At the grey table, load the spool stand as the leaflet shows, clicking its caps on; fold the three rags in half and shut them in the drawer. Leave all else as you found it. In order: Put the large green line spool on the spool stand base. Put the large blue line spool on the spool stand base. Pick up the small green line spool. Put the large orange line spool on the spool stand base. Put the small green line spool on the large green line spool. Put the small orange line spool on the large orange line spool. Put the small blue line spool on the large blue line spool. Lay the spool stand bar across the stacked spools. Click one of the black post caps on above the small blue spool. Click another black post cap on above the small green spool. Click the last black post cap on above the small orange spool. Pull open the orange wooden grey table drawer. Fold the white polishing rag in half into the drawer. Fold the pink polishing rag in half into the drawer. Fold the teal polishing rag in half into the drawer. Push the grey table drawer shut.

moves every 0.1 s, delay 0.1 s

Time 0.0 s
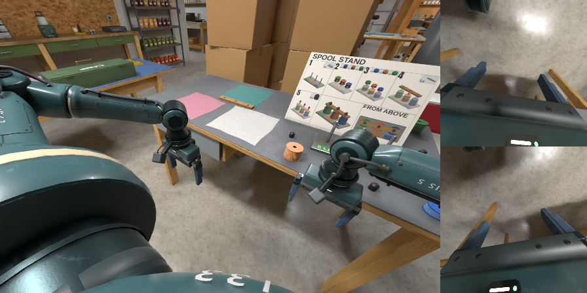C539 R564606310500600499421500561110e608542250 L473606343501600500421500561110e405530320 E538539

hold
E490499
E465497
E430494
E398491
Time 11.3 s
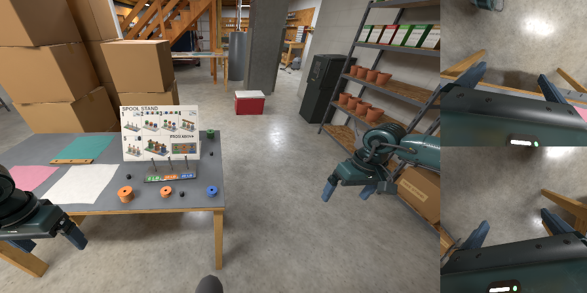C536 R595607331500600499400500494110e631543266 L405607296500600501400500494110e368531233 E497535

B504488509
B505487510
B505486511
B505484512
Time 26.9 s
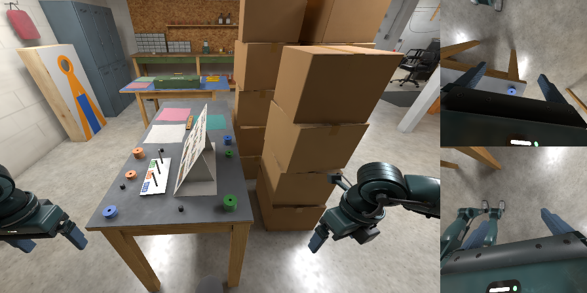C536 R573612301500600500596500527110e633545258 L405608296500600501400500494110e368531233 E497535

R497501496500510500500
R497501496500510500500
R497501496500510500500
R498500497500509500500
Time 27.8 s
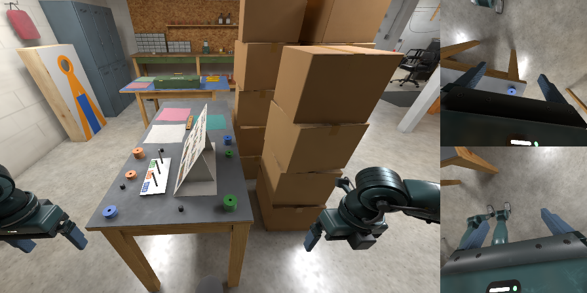C536 R571612299500600500600500505110e633545258 L405607296500600501400500494110e368531233 E497535

B511507500
B522515500
B534522500
R498500502499500500500 B543528500
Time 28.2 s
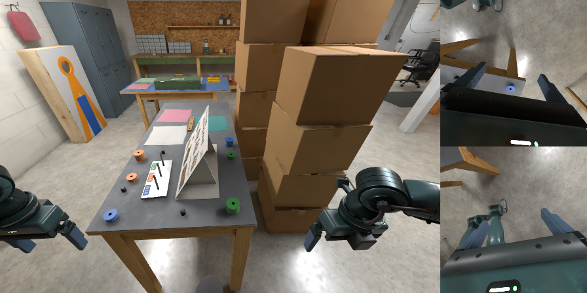C535 R571612299500600501600500505110e634545257 L405607296500600501400500494110e369531232 E497535

B549532500
B551534500
B550534500
B547532500
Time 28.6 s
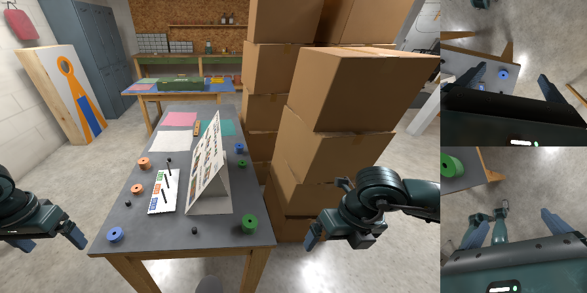C536 R571612299500600500600500505110e635545256 L405608296500600501400500494110e370531231 E497535

B540527500
B530520500
B519512500
hold
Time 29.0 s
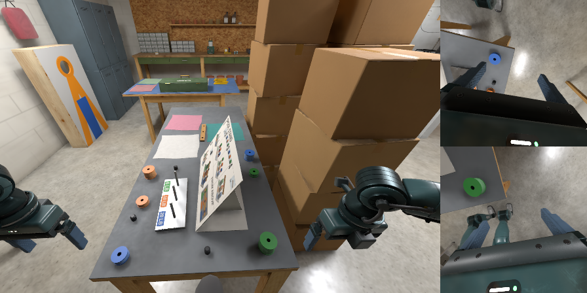C536 R571612299500600500600500505110e634545258 L405608296501600500400501494110e368531233 E497535

B501501500
B500500500
R500500500 B502501500
B503502500
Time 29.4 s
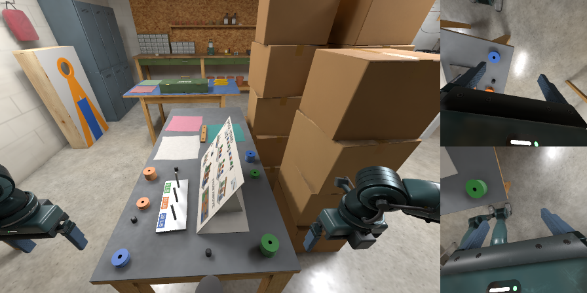C535 R571612299500600500600500505110e633545259 L405607296500600501400500494110e368531234 E497535

B504503500
B505503500
B506504500
B506504500
